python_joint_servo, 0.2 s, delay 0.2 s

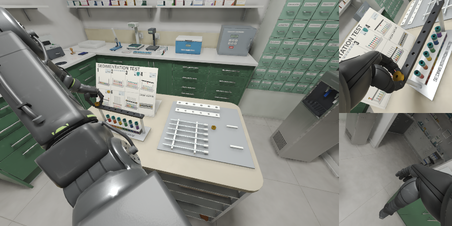R joints 4 124 5 133 83 -64 82, 415 -340 1117, 0 0 -100, 88 -48 0, 81, tips 13 -10 103, 18 89 104, 3 90 105, -11 90 102, -24 88 86. L joints 20 131 -100 77 31 56 71, 105 710 1020, 0 1 -100, -99 -11 0, 19, tips 13 -23 104, 20 -54 105, 5 -54 105, -8 -33 49, -18 -33 44. Torso joints 723. Base. Head 54 41. Camera 101 69 1402, 45 61 -65, 80 -59 0
right.servo_j([0.077, 2.161, 0.085, 2.326, 1.450, -1.115, 1.431])
right.gripper.move(0.081)
right.move_thumb(0.013, -0.010, 0.103)
right.move_index(0.018, 0.089, 0.104)
right.move_middle(0.003, 0.090, 0.105)
right.move_ring(-0.011, 0.090, 0.102)
right.move_little(-0.024, 0.088, 0.086)
left.servo_j([0.350, 2.286, -1.752, 1.347, 0.539, 0.978, 1.239])
left.gripper.move(0.019)
left.move_thumb(0.013, -0.023, 0.104)
left.move_index(0.020, -0.054, 0.105)
left.move_middle(0.005, -0.054, 0.105)
left.move_ring(-0.008, -0.033, 0.049)
left.move_little(-0.018, -0.033, 0.044)
torso.move(0.723)
base.move(0.000, 0.000, 0.000)
head.move(0.934, 0.713)

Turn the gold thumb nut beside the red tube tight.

right.servo_j([0.078, 2.161, 0.084, 2.328, 1.449, -1.116, 1.432])
left.servo_j([0.401, 2.135, -1.739, 1.048, 0.336, 1.349, 1.041])
left.gripper.move(0.004)
left.move_thumb(0.012, -0.034, 0.101)
left.move_index(0.019, -0.048, 0.104)
left.move_middle(0.005, -0.052, 0.103)
left.move_ring(-0.009, -0.034, 0.048)
left.move_little(-0.018, -0.034, 0.043)
